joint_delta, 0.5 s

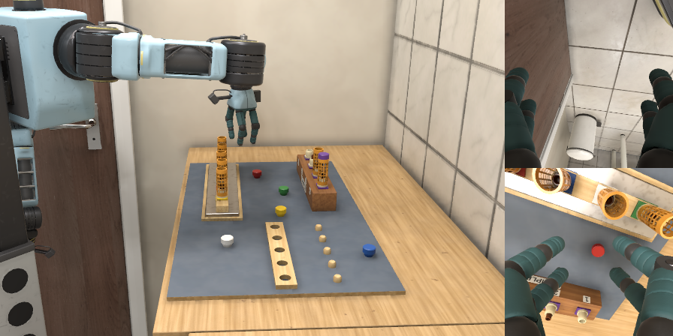R joints 84 42 -91 92 85 -85 -16, 514 -187 1044, 2 0 -100, 42 91 1, 45, tips 19 -31 131, 19 31 131, -19 30 131, -19 -31 131. L joints 23 32 -128 63 -156 39 -31, 72 337 585, -11 29 -95, -68 -72 -14, 112, tips 19 66 131, 19 -66 131, -19 -66 131, -19 66 131. Torso joints 826. Base. Camera -516 -1171 1463, 69 64 -34, 68 -74 0

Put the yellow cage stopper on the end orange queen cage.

R433716489582471571373501t500500500i500501500m500500500r500500500 L501500500500501500499500 B500500500
